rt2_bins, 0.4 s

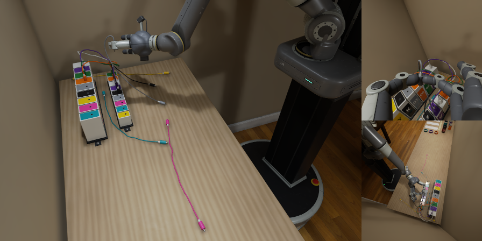R 669 -477 261, 68 -71 -20, -71 -56 -43, 5, tips 0 -17 157, 30 95 176, 0 11 159, -30 94 176. Base. Camera 929 532 813, -35 -62 -70, -87 50 0

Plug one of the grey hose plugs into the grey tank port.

0 182 135 109 105 117 116 255 128 128 128 128 128 128 128 128 128 128 128 128 128 128 128
